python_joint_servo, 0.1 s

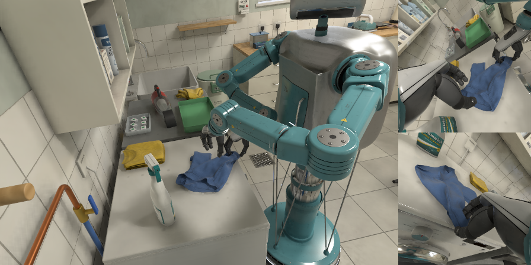R joints 66 14 -115 121 13 -107 130, 341 -43 877, 16 4 -99, 96 -26 14, 33, tips 15 25 124, 21 71 125, 4 73 125. L joints 81 46 -81 106 87 -55 -9, 464 106 1033, 0 -1 -100, -38 92 0, 45, tips 16 -17 124, 21 -77 125, 4 -77 125. Torso joints 373. Base. Camera 578 795 1555, -8 -84 -53, -98 16 -10
right.servo_j([1.157, 0.252, -2.000, 2.104, 0.225, -1.867, 2.266])
right.gripper.move(0.033)
right.move_thumb(0.015, 0.025, 0.124)
right.move_index(0.021, 0.071, 0.125)
right.move_middle(0.004, 0.073, 0.125)
left.servo_j([1.413, 0.795, -1.413, 1.856, 1.511, -0.961, -0.165])
left.gripper.move(0.045)
left.move_thumb(0.016, -0.017, 0.124)
left.move_index(0.021, -0.077, 0.125)
left.move_middle(0.004, -0.077, 0.125)
torso.move(0.373)
base.move(0.000, 0.000, 0.000)

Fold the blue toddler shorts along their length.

right.servo_j([1.130, 0.240, -2.033, 2.087, 0.166, -1.874, 2.294])
right.gripper.move(0.037)
right.move_thumb(0.015, 0.021, 0.125)
right.move_index(0.021, 0.073, 0.126)
left.move_thumb(0.015, -0.017, 0.124)
